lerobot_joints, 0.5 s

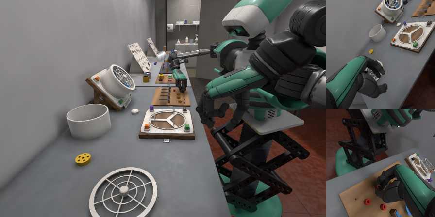R joints 94 105 -87 120 127 -88 -98, 296 -362 873, 1 1 -100, -34 94 1, 4, tips 15 38 124, 24 59 125, 6 55 124, -10 41 63, -21 39 57. L joints 109 108 -67 125 116 -80 -13, 365 357 1048, 0 -1 -100, -82 58 0, 24, tips 15 -27 124, 24 -67 125, 6 -66 125, -10 -41 66, -21 -39 60. Torso joints 179. Camera 523 656 1237, -9 -90 -43, -99 11 -1
{"right_j1.pos": 93.5, "right_j2.pos": 105.5, "right_j3.pos": -86.9, "right_j4.pos": 120.0, "right_j5.pos": 126.6, "right_j6.pos": -88.4, "right_j7.pos": -98.0, "right_grip.pos": 4, "right_thumb_x.pos": 14.5, "right_thumb_y.pos": 37.9, "right_thumb_z.pos": 123.7, "right_index_x.pos": 24.1, "right_index_y.pos": 58.6, "right_index_z.pos": 125.4, "right_middle_x.pos": 5.6, "right_middle_y.pos": 54.5, "right_middle_z.pos": 123.9, "right_ring_x.pos": -9.8, "right_ring_y.pos": 40.6, "right_ring_z.pos": 62.9, "right_little_x.pos": -21.1, "right_little_y.pos": 39.0, "right_little_z.pos": 56.7, "left_j1.pos": 109.4, "left_j2.pos": 107.5, "left_j3.pos": -67.0, "left_j4.pos": 124.9, "left_j5.pos": 115.8, "left_j6.pos": -79.7, "left_j7.pos": -13.2, "left_grip.pos": 25, "left_thumb_x.pos": 14.8, "left_thumb_y.pos": -27.4, "left_thumb_z.pos": 124.3, "left_index_x.pos": 24.2, "left_index_y.pos": -66.7, "left_index_z.pos": 125.4, "left_middle_x.pos": 6.2, "left_middle_y.pos": -66.3, "left_middle_z.pos": 125.3, "left_ring_x.pos": -9.9, "left_ring_y.pos": -40.7, "left_ring_z.pos": 65.5, "left_little_x.pos": -21.3, "left_little_y.pos": -39.1, "left_little_z.pos": 60.0, "t1.pos": 178.7}

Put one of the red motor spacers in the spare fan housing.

{"right_j1.pos": 94.6, "right_j2.pos": 105.9, "right_j3.pos": -84.1, "right_j4.pos": 120.3, "right_j5.pos": 128.4, "right_j6.pos": -91.2, "right_j7.pos": -96.1, "right_grip.pos": 0, "right_thumb_x.pos": 16.3, "right_thumb_y.pos": 47.2, "right_thumb_z.pos": 120.7, "right_index_x.pos": 22.5, "right_index_y.pos": 50.9, "right_index_z.pos": 122.7, "right_middle_x.pos": 5.6, "right_middle_y.pos": 52.5, "right_middle_z.pos": 122.9, "right_ring_x.pos": -9.7, "right_ring_y.pos": 40.6, "right_ring_z.pos": 58.2, "right_little_x.pos": -20.7, "right_little_y.pos": 39.4, "right_little_z.pos": 53.4, "left_j1.pos": 109.4, "left_j2.pos": 107.5, "left_j3.pos": -67.0, "left_j4.pos": 124.9, "left_j5.pos": 115.7, "left_j6.pos": -79.7, "left_j7.pos": -13.2, "left_grip.pos": 25, "left_thumb_x.pos": 14.9, "left_thumb_y.pos": -26.8, "left_thumb_z.pos": 124.3, "left_index_x.pos": 24.2, "left_index_y.pos": -66.8, "left_index_z.pos": 125.4, "left_middle_x.pos": 6.1, "left_middle_y.pos": -66.7, "left_middle_z.pos": 125.3, "left_ring_x.pos": -10.0, "left_ring_y.pos": -40.7, "left_ring_z.pos": 65.6, "left_little_x.pos": -21.3, "left_little_y.pos": -39.4, "left_little_z.pos": 59.7, "t1.pos": 178.7}
